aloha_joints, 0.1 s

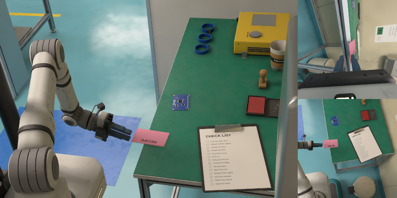R joints -105 68 98 -68 78 77, 143 478 0, 96 -6 -29, 29 -2 96, 23. Torso joints 533. Camera 637 -723 1164, -25 75 -61, 97 24 -9
[-1.830, 1.192, 1.715, -1.193, 1.361, 1.349, 0.21, 0.533]

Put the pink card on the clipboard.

[-1.826, 1.211, 1.705, -1.208, 1.395, 1.357, 0.21, 0.533]
